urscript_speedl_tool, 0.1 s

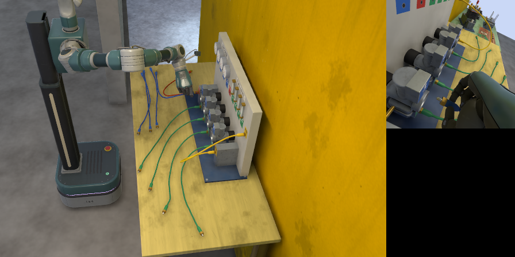R 45 1163 1501, 27 96 4, 16 0 -99, 1, tips 18 35 106, 18 57 108, 7 45 63, -10 43 56, -22 42 51. Base. Camera 1295, 3 68 73, 100 -5 0

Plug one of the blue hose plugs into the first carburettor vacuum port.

speedl(in_tool([0.048, 0.004, 0.007, -0.03, -0.28, -0.01]), a=5)
rq_move(255)
set_thumb([0.000, 0.000, 0.000])
set_index([0.000, 0.000, 0.000])
set_middle([0.000, 0.000, 0.000])
set_ring([0.000, 0.000, 0.000])
set_little([0.000, 0.000, 0.000])
set_base([0.000, 0.000, 0.00])
